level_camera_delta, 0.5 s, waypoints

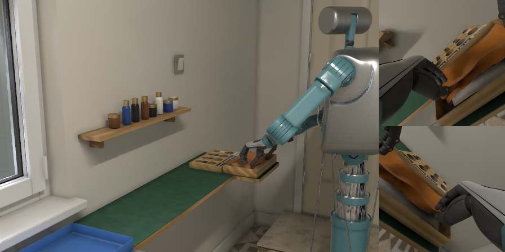R 377 629 2231, -27 95 14, -84 -30 45, 8, tips 15 35 124, 21 55 125, 4 60 126. L 276 624 2067, -23 97 13, 85 26 -46, 13, tips 15 -34 123, 21 -62 125, 4 -64 125. Base. Camera 678, 0 21 98, 100 1 0

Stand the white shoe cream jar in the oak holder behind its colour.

R502499499499500499517t500492500i500513500m500507499 L502500499499500501513t500508500i500494501m500496501 B500500500
